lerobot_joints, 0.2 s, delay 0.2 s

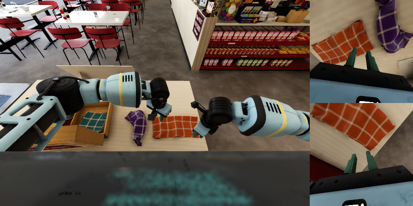R joints 72 54 -85 128 62 -81 29, 339 -206 104, 8 6 -99, 71 -70 2, 29. L joints 87 10 -96 89 -105 80 46, 422 -21 108, 3 -2 -100, 58 81 0, 29. Torso joints 505. Base. Head 0 52. Camera 106 0 623, 62 0 -78, 0 -100 0
{"right_j1.pos": 72.4, "right_j2.pos": 54.1, "right_j3.pos": -85.0, "right_j4.pos": 127.7, "right_j5.pos": 62.3, "right_j6.pos": -81.3, "right_j7.pos": 28.6, "right_grip.pos": 26, "left_j1.pos": 87.4, "left_j2.pos": 9.5, "left_j3.pos": -96.1, "left_j4.pos": 88.9, "left_j5.pos": -104.8, "left_j6.pos": 80.3, "left_j7.pos": 45.6, "left_grip.pos": 26, "t1.pos": 504.7, "forward.pos": 0.0, "left.pos": 0.0, "turn_left.pos": 0.0, "pan.pos": -0.1, "tilt.pos": 51.5}

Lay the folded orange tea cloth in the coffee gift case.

{"right_j1.pos": 68.3, "right_j2.pos": 52.6, "right_j3.pos": -83.4, "right_j4.pos": 129.1, "right_j5.pos": 55.9, "right_j6.pos": -81.1, "right_j7.pos": 47.2, "right_grip.pos": 26, "left_j1.pos": 86.4, "left_j2.pos": 6.2, "left_j3.pos": -94.8, "left_j4.pos": 81.6, "left_j5.pos": -105.8, "left_j6.pos": 79.7, "left_j7.pos": 53.4, "left_grip.pos": 26, "t1.pos": 504.7, "forward.pos": 0.0, "left.pos": 0.2, "turn_left.pos": 0.0, "pan.pos": -0.3, "tilt.pos": 51.5}
